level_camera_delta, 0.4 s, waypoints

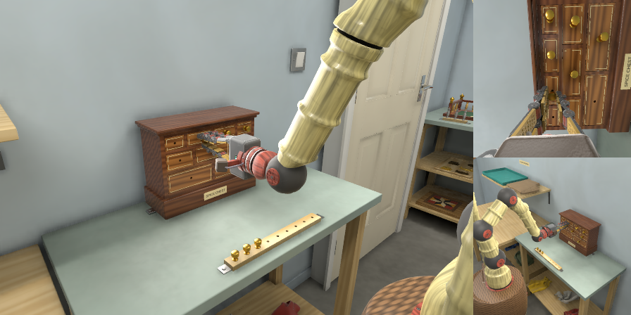R -76 250 791, -63 0 77, 1 100 1, 15. Base. Camera 462, 0 35 94, 100 0 0

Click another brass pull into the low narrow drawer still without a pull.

R495503509502500502492 B500500500
